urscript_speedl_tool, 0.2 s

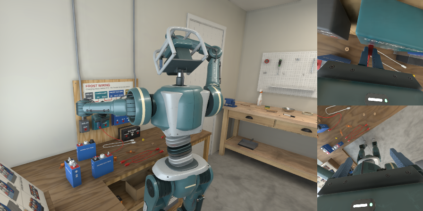R 72 16 1168, 0 100 0, 91 0 42, 110. L -453 470 1255, -31 88 36, 74 -1 67, 13. Base. Camera 654, 1 22 97, 100 -3 0

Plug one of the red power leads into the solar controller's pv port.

speedl(in_tool([0.000, 0.000, 0.000, 0.00, 0.00, 0.00]), a=5) # right
rq_move(0) # right
speedl(in_tool([0.001, -0.001, 0.001, 0.00, -0.01, 0.00]), a=5) # left
rq_move(184) # left
set_base([-0.002, 0.000, 0.00])
